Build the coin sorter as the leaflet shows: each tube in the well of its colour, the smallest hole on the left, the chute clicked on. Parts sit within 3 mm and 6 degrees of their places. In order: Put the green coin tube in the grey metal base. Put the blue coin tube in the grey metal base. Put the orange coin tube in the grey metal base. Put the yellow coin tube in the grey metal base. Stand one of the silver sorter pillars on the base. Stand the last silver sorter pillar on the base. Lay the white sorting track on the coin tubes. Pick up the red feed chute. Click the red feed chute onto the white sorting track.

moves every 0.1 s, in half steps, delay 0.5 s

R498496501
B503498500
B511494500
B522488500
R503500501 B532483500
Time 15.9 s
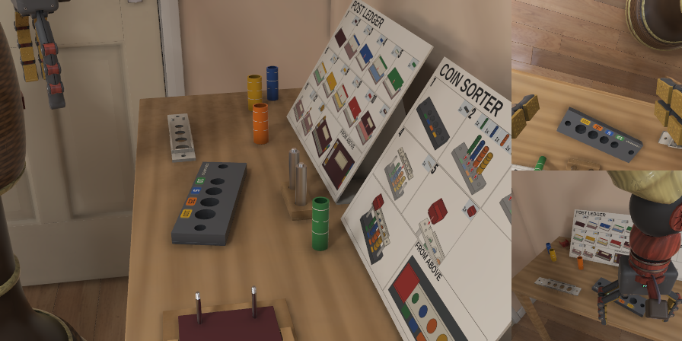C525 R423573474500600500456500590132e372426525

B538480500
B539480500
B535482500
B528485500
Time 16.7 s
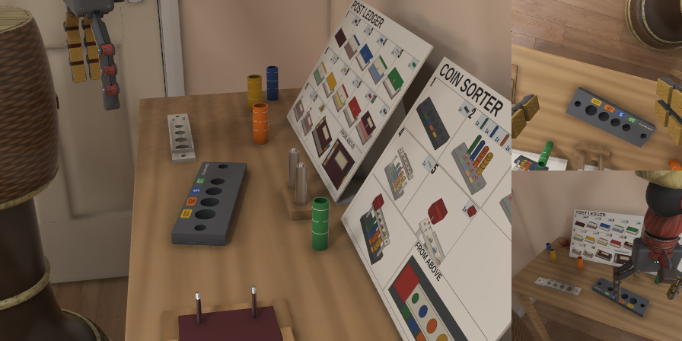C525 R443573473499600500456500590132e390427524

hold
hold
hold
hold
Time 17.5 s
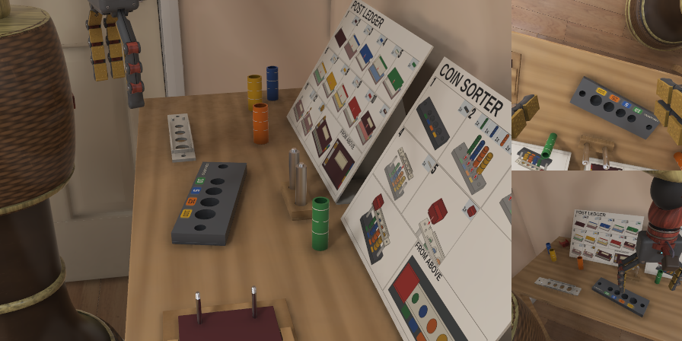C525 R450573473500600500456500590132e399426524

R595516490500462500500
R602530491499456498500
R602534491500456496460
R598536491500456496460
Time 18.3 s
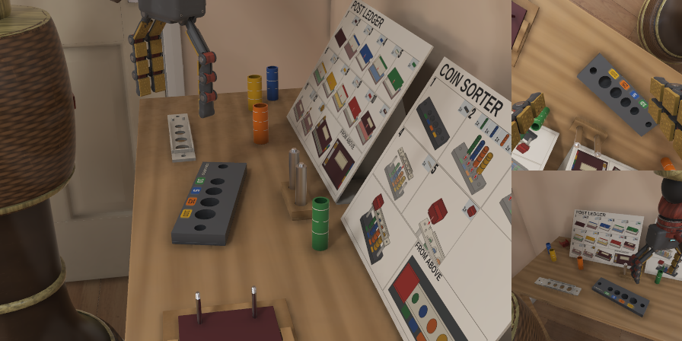C525 R472577471499600500430499571117e411434520

R593550491500460496500
R591552490498462496500
R585554493498464496500
R565548493498472496500
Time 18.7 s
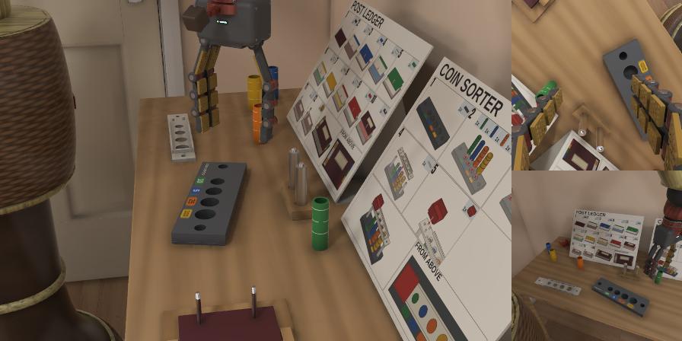C525 R492585469499600500412499547081e425446516

R540540496498482496500
R516520497498492496500
hold
hold
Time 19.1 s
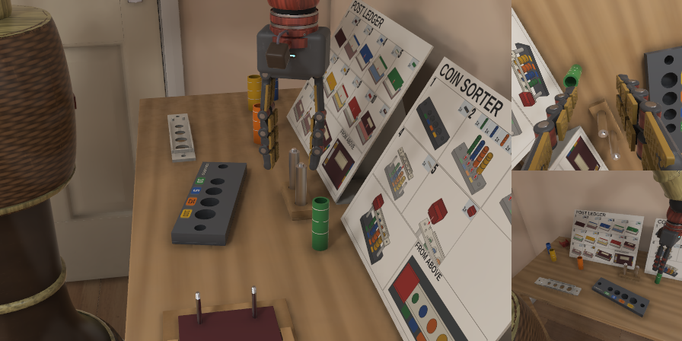C525 R512596467499600500402499521046e439462513

hold
R498498501
hold
hold
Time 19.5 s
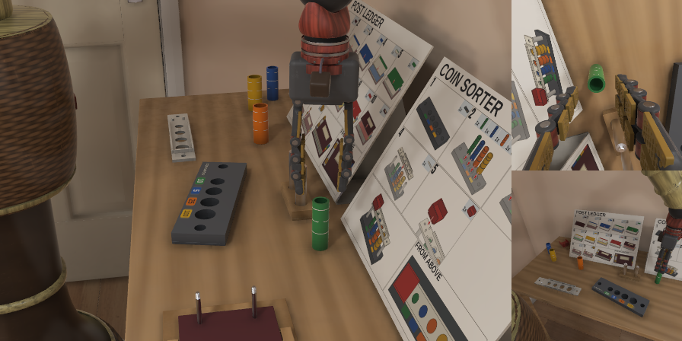C525 R520604466500600500401500510047e445474512

R496492502
hold
hold
hold
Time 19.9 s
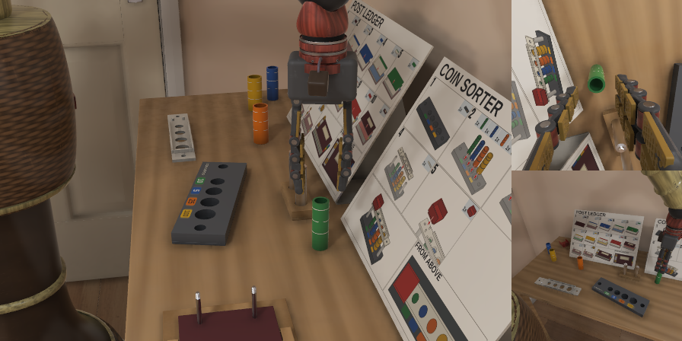C525 R520604466500600500401500510046e445473512

hold
R496528497
R493558494501498502491
R491578495
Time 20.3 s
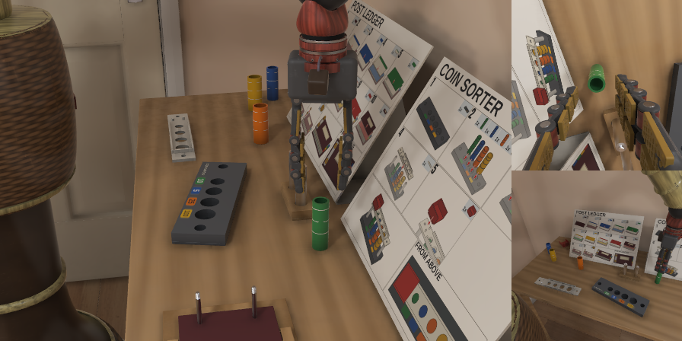C525 R519603466500600500401500510046e445473512

R496568497
R498540501
R497512504
hold
R495496503499500498477
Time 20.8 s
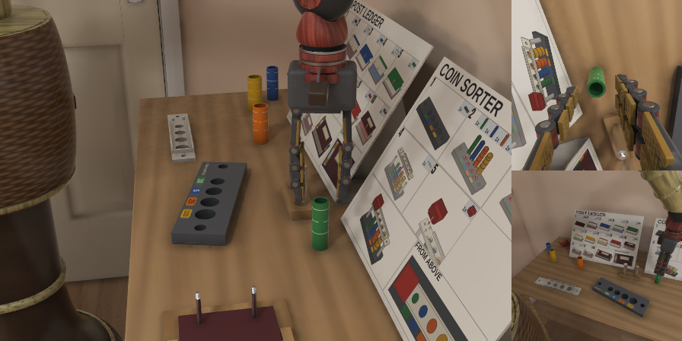C525 R519609465500600500400500510046e446478510

hold
hold
hold
hold
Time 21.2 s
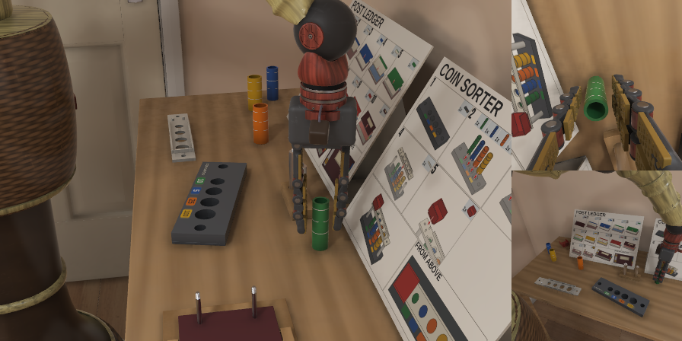C525 R519619465499600500400499509037e448484509

hold
hold
hold
hold
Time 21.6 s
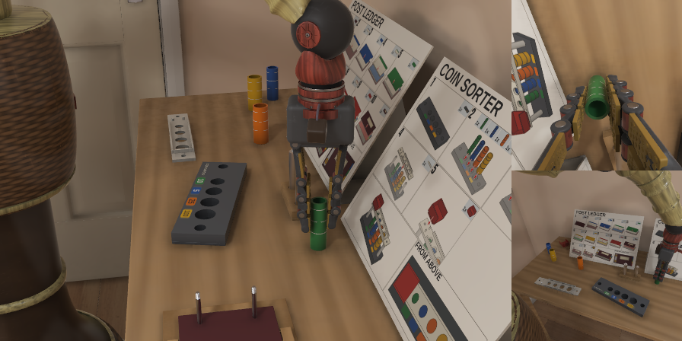C525 R519619465500600500400500509024e448484509

hold
hold
hold
R496494502
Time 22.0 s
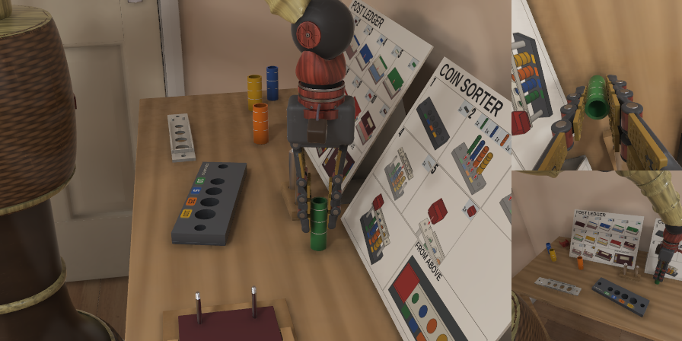C525 R519619465500600500400500509023e448484509

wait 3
R489474510
R479454521
R458444547
R436454570
R427462584
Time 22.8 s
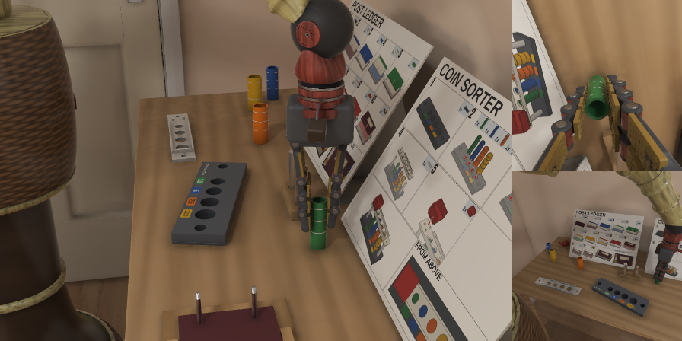C525 R519619465500600500400500509023e448484509

R426468586
R424478587
R423482585
R423484585
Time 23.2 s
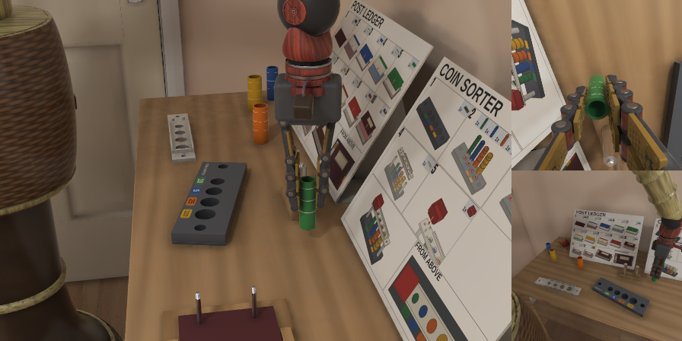C525 R513612471501600499400501510023e445475512

R423488585
R422494588
R427502584
R442512565
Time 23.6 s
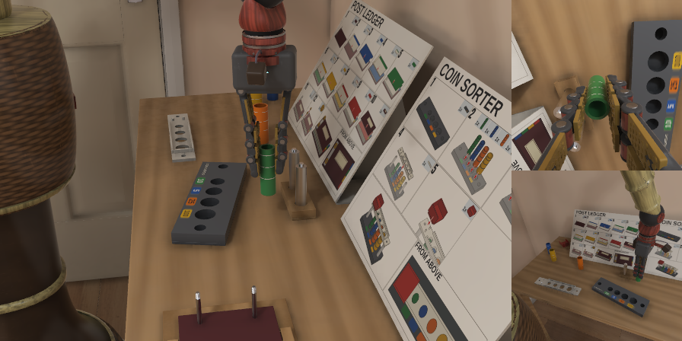C525 R498606489501600499400501509023e438458521

R459520544
R479514521503500501500
hold
hold
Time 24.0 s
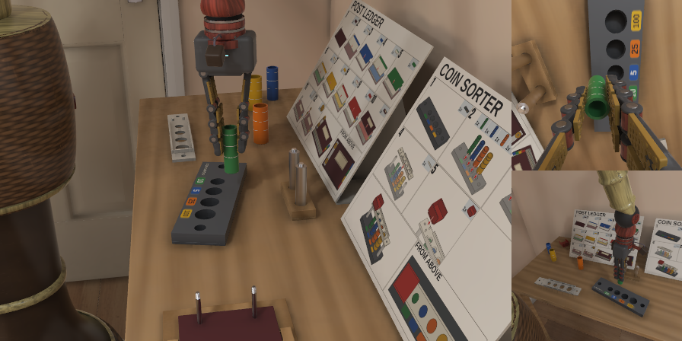C525 R483605506501600499400501510023e431448530

hold
hold
R504510498
R509520496
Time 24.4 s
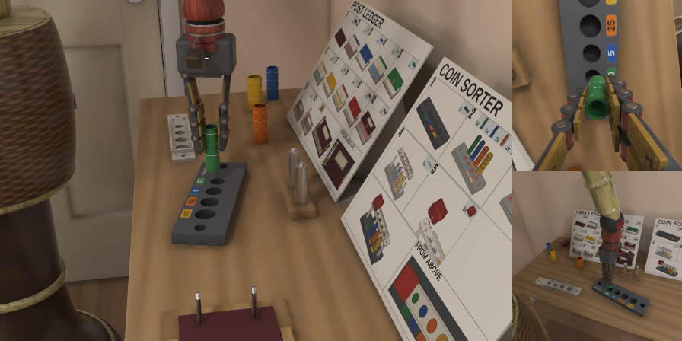C525 R476608514500600500400500510023e430447534

R507520497
R504510498
R498510501
R496516502
R498522501
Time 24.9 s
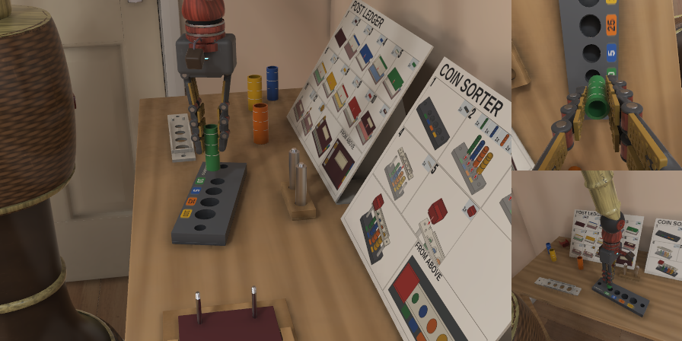C525 R477609514500600500400500510023e430447534

R498526501
R497518499
hold
hold
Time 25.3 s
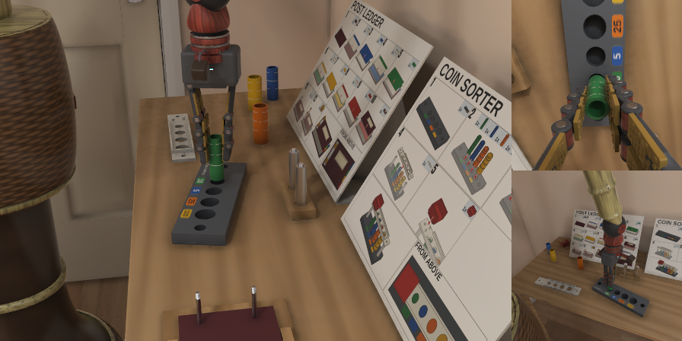C525 R478613513500600500400500510023e433450533

R496498502
hold
R496498502500500500510
R496498502500500500509
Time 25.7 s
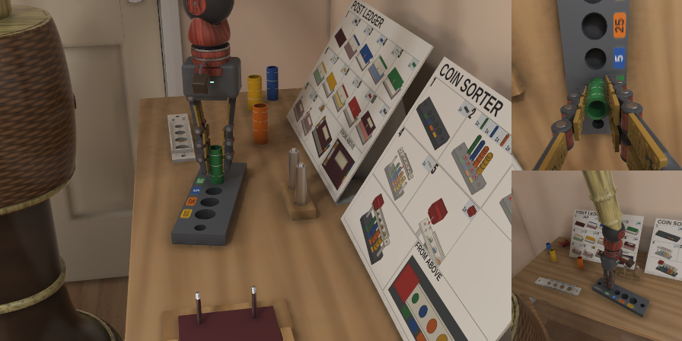C525 R478618513500600501400499509023e435454532

hold
hold
hold
hold
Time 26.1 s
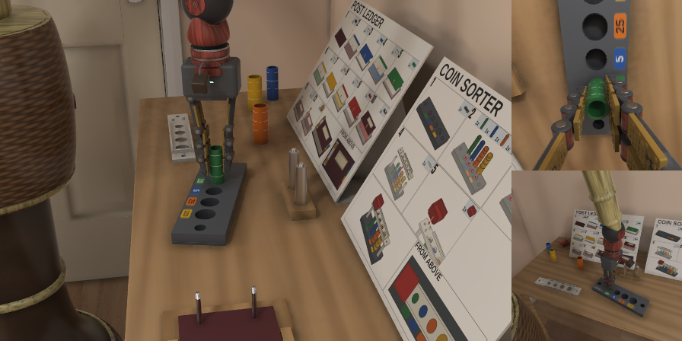C525 R478618513500600500400500510023e435454532

hold
hold
R498482501500500500505
R498456501
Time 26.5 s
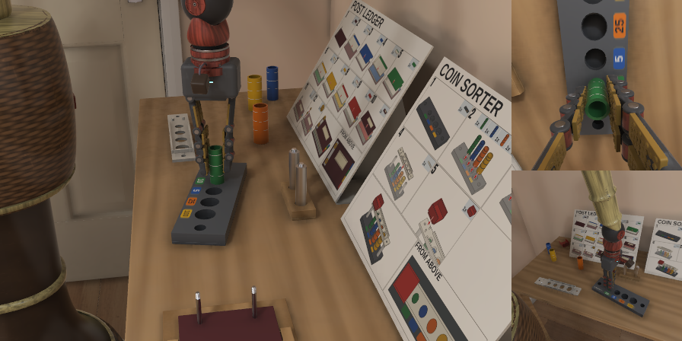C525 R478618513500600500400500509025e435454532

R501428511500500500518
R504414531
R510422562
R516444590
R520466608
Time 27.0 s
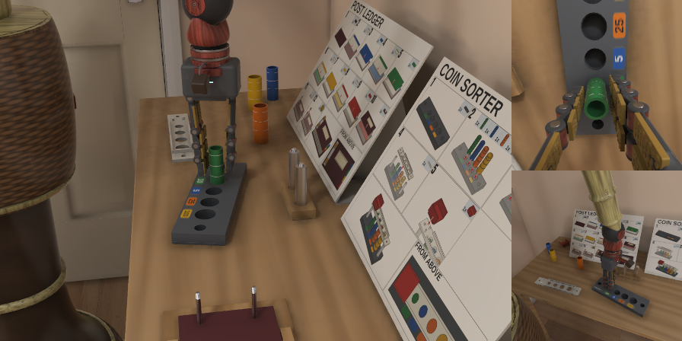C525 R478617513500600500400500510032e435454532

R523476613
R521482614
R521486614
R521488614
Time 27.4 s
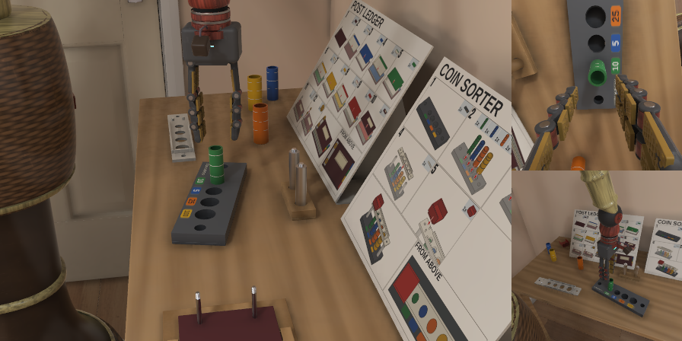C525 R479602519500600500400500509050e428443538

R522490616
R522494616
R520496617
R522498616
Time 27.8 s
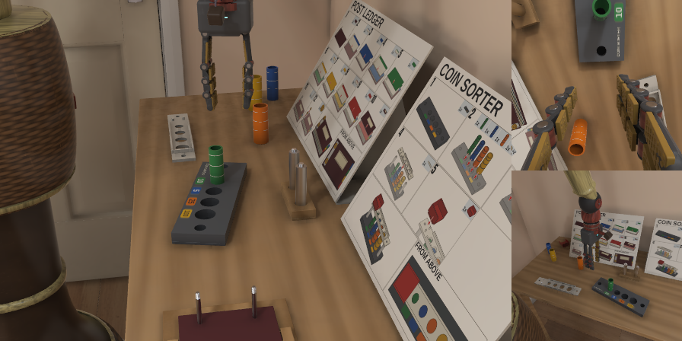C525 R484597541500600499400500510050e428439552

R522498616
R522502616
R522502616
R522504616
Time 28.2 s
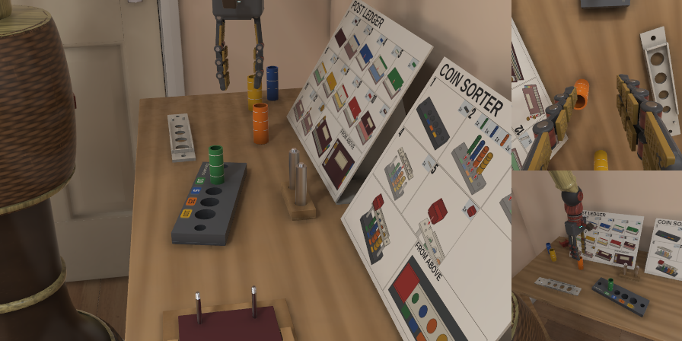C525 R489596564500600499400500510050e430439564

R521504614
R521506614
R523508613
R523512613
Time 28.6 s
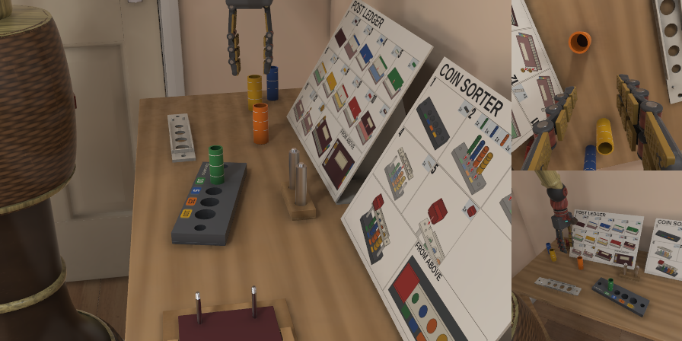C525 R493596585500600499400500510050e432442577

R522518611
R518520598
R513524574
R507520543
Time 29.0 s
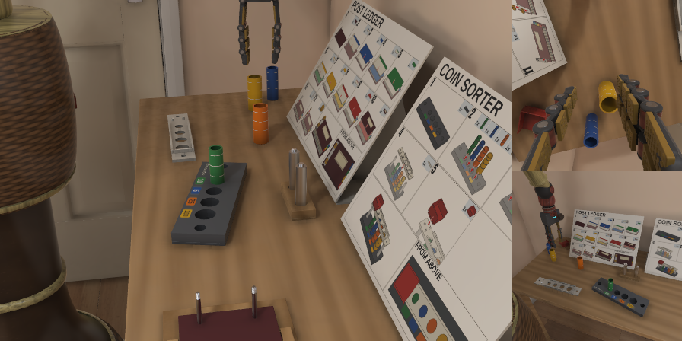C525 R498597608499600499400500510050e434447589

hold
R500498500
hold
hold
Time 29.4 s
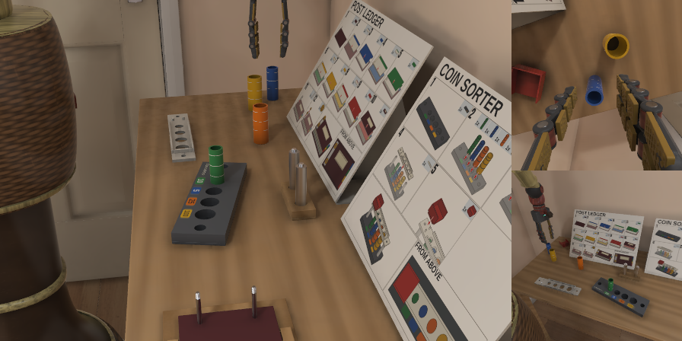C525 R503601633499600499400499510050e437455602

hold
hold
R501498497
R502498495
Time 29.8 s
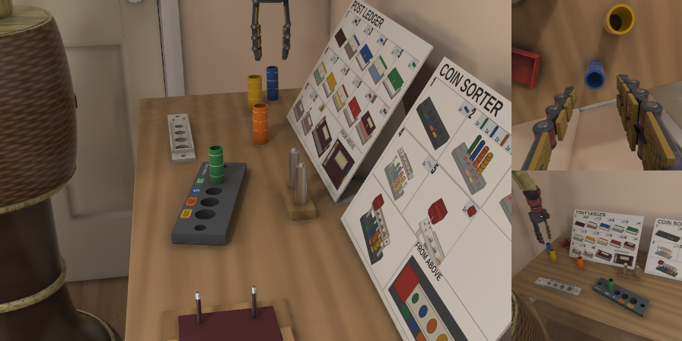C525 R504603639500600500400500510050e439458605

hold
hold
hold
R500510491
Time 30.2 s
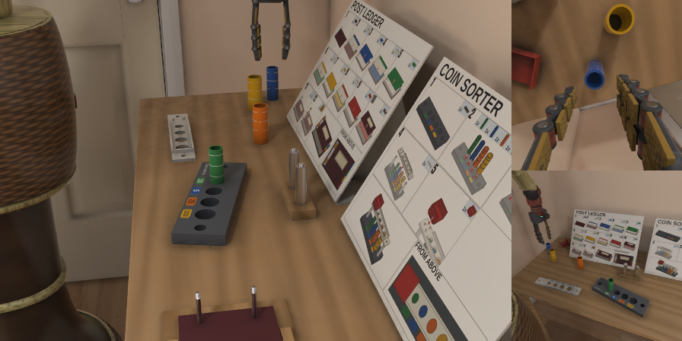C525 R504604639500600500400500510050e439458605

R499526485499502498493
R499546483
R499556489500500500486
R500556496
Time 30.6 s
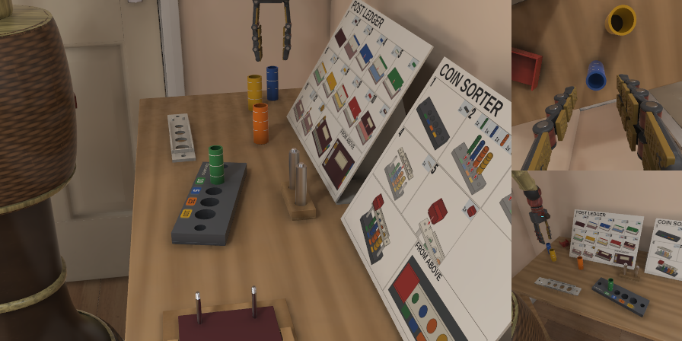C525 R505604639500600500400500510050e439459605

R498546496
R499524498
R496506497
hold
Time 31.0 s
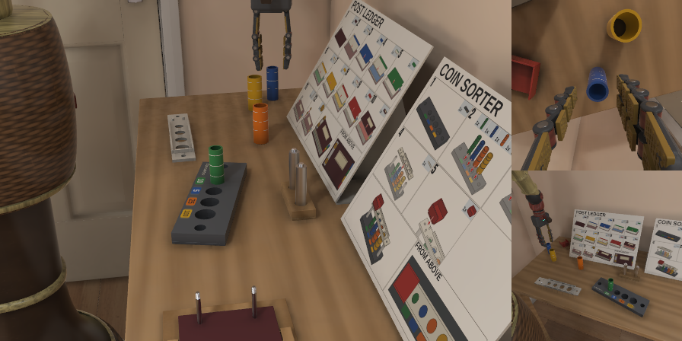C525 R505609637500600500401500510050e441462605

R496496497500500500481
hold
hold
hold
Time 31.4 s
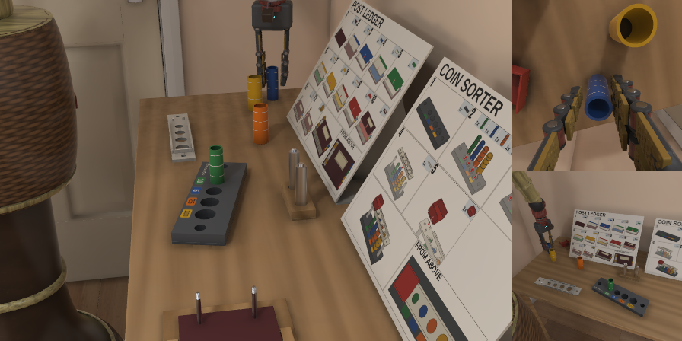C525 R505619637500600500401500510036e444469606

hold
hold
hold
hold
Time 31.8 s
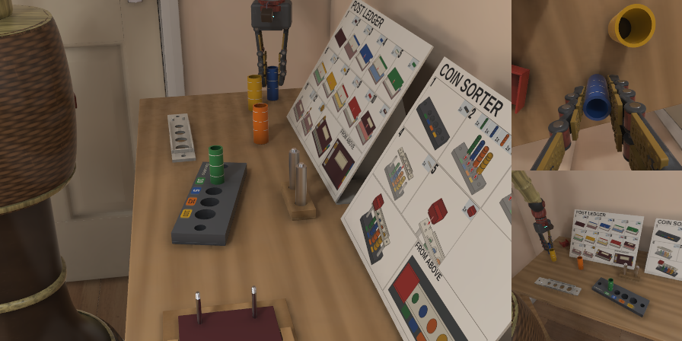C525 R505619637500600500400500510027e444468606

hold
hold
R498496496
hold
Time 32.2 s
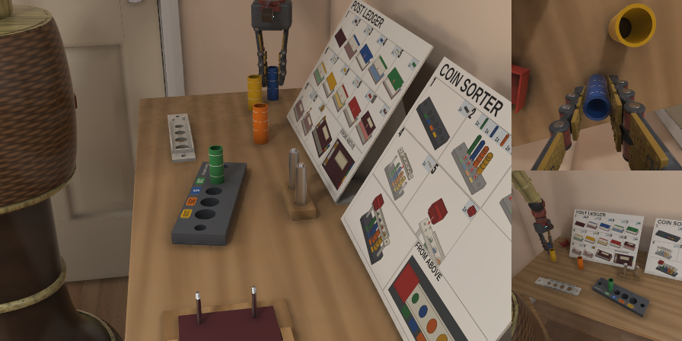C525 R505619637500600500401500510026e444468606

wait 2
R501468493
R501442484
R506420457
R507422426
R513430405
R510442396
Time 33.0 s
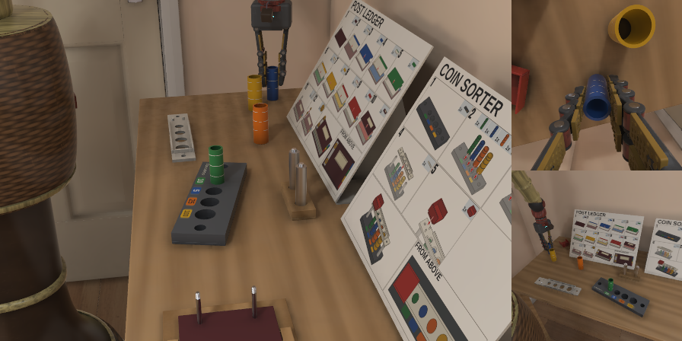C525 R505619636500600500401500510026e444468606

R508454390
R505458389
R501464386
R496468385
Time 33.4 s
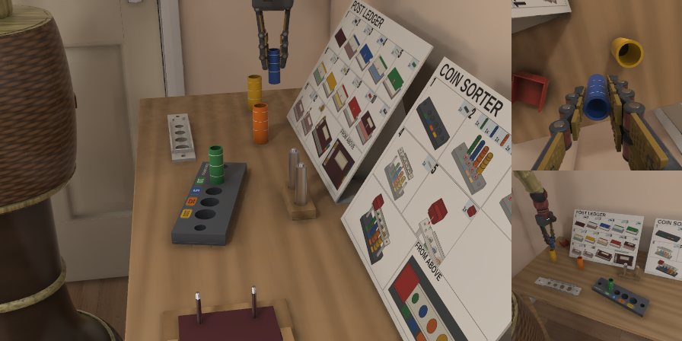C525 R506604626500600500400500510026e440458600

R493472384
R490474385
R485478385
R481480385
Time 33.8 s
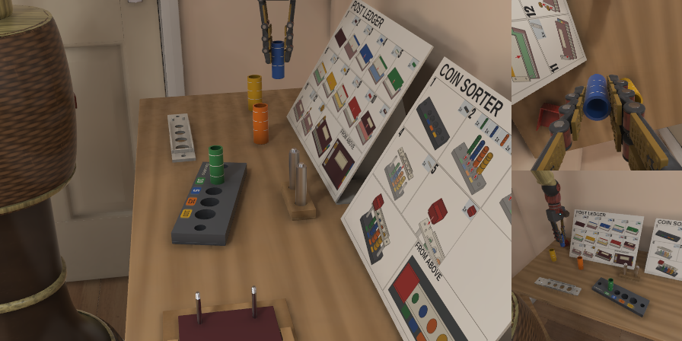C525 R508595605500600500400500510026e438449587

R476484385
R475484386
R469488388
R465488388
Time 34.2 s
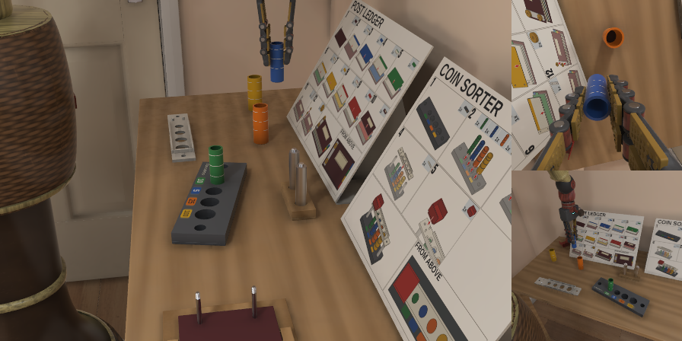C525 R506590581500600501401500510026e435444574

R459492391
R457494392
R453498392
R449502393
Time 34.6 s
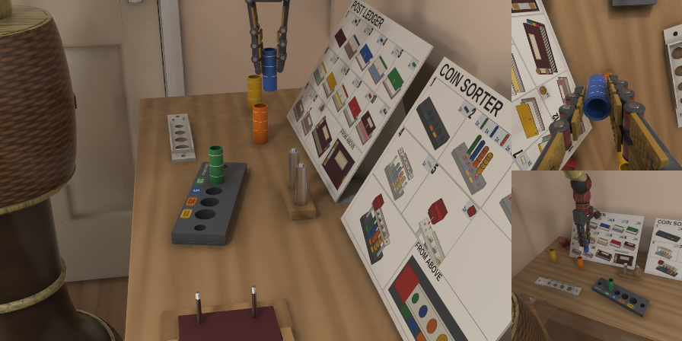C525 R502587558500600501400500510026e432440562

R447506397
R443512399
R443522403
R444538411
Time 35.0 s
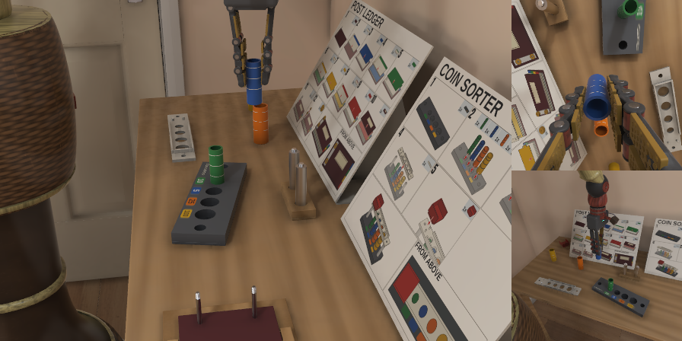C525 R494586535500600501400500510026e427437551

R461568441
R481592474
R494588496
R499566503
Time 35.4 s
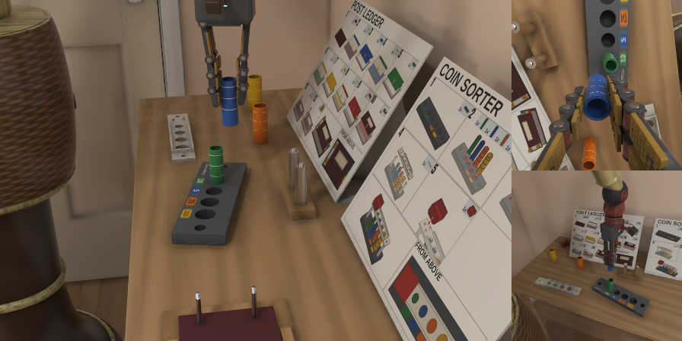C525 R483588514500600501401500510026e423437540

R499534503
R496510502
hold
hold
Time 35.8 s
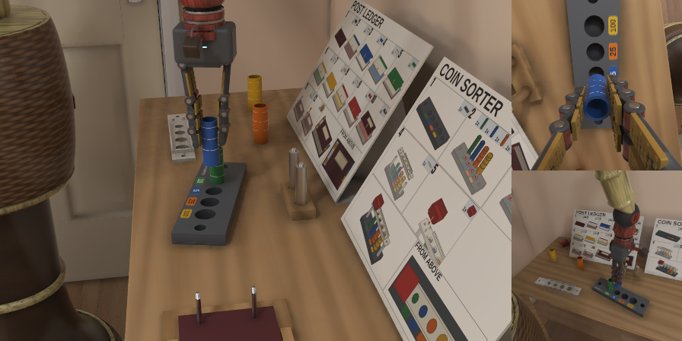C525 R477603503499600500401499510026e425444530

R498498501
hold
hold
R497498504
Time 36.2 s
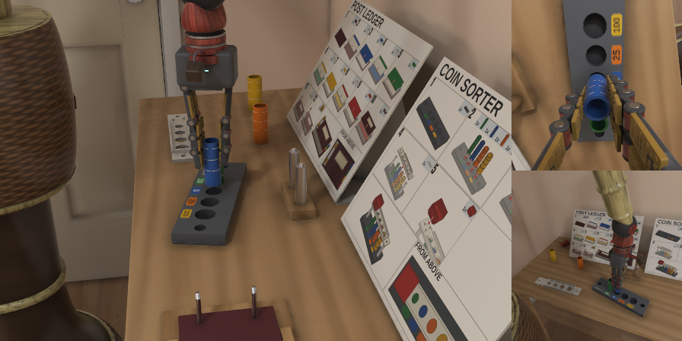C525 R477610503500600500400500510026e429450528

hold
hold
hold
R498504501
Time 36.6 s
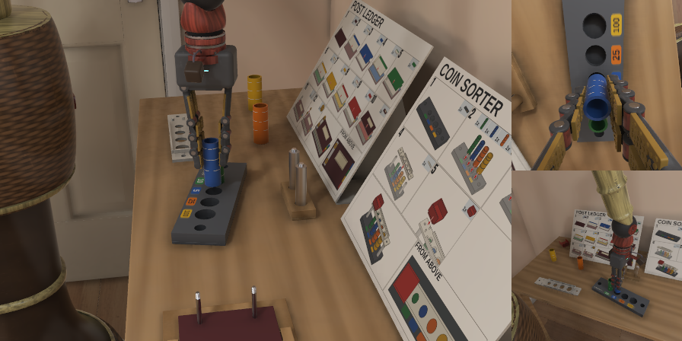C525 R477610503500600500401500510026e430450528

R499514503
R499520503
R498518501
R498520501
R496524502501500497500
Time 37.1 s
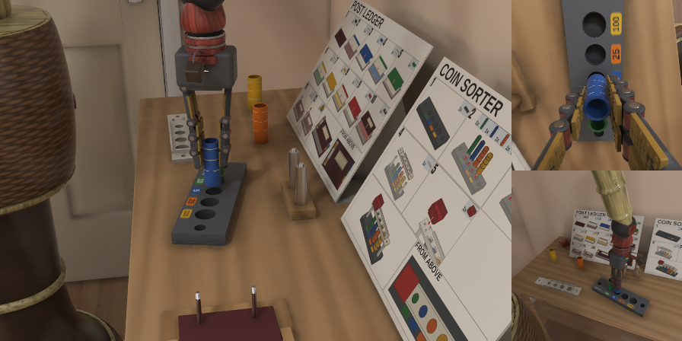C525 R477610504500600500400500510026e430450528

R496518502
hold
hold
R498500501500500500510
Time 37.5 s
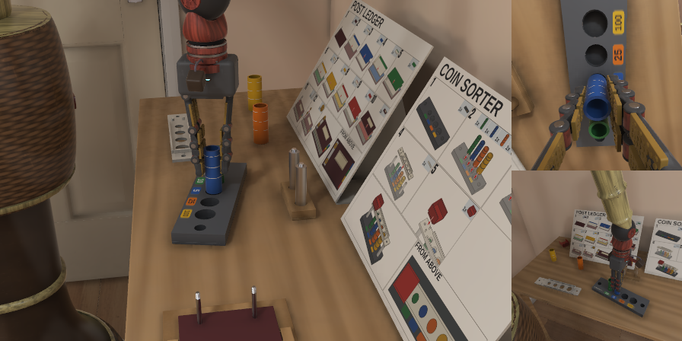C525 R477614504500600500400500510026e432453527

R498500501500500500509
hold
hold
hold
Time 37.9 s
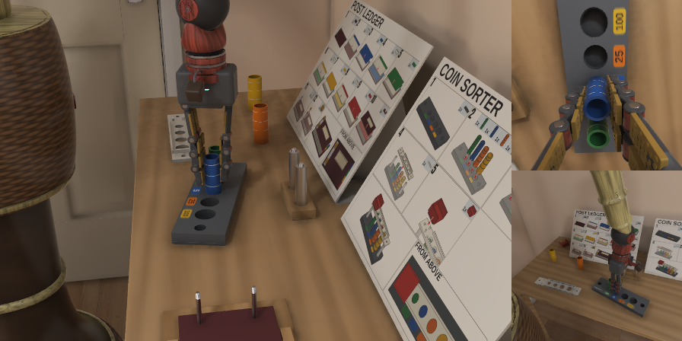C525 R477618504500600500401500510026e433455526

hold
R498480501500500500505
R498454501
R502426508500500500518
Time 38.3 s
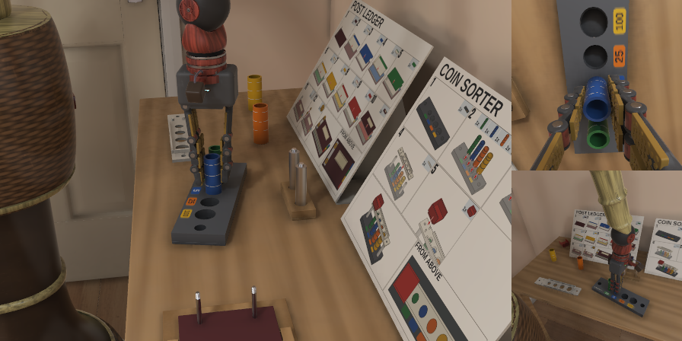C525 R477618504500600500401500510032e433456526

R504408527
R512414554
R522436583
R531462603
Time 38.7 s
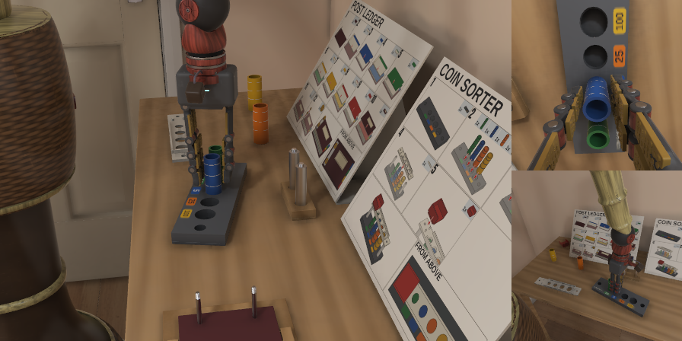C525 R477618504500600500401500510035e433455526

R535476612500500500500
R534486612
R532494613
R532500613
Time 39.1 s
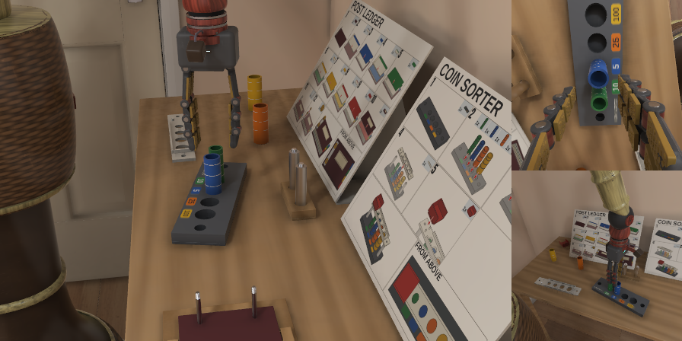C525 R479601509501600500401501510053e426444533

R532506613
R532512613
R531520612
R528526595
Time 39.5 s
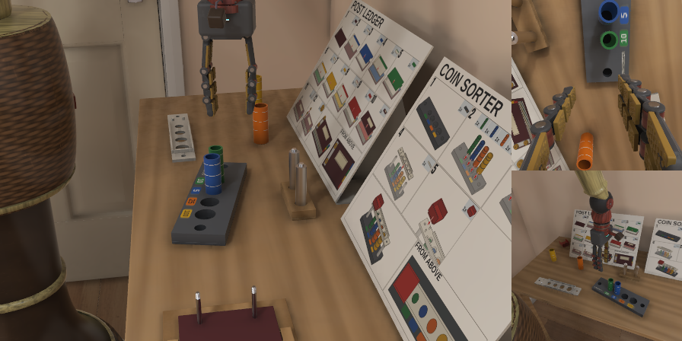C525 R486596531500600499401500510053e427440546

R520532570
R511526541
R501514517
hold
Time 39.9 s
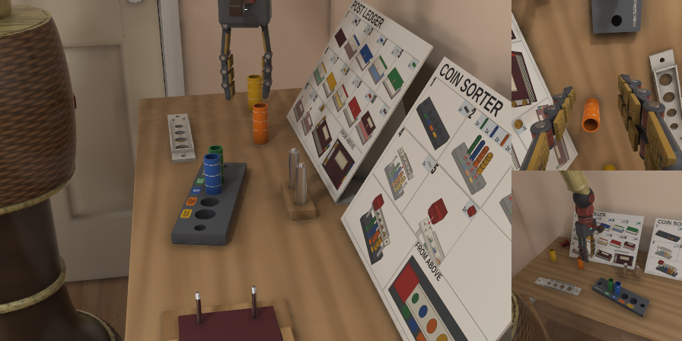C525 R493597553500600499401500510053e432442558

hold
hold
R498528505
R499558507500500500486
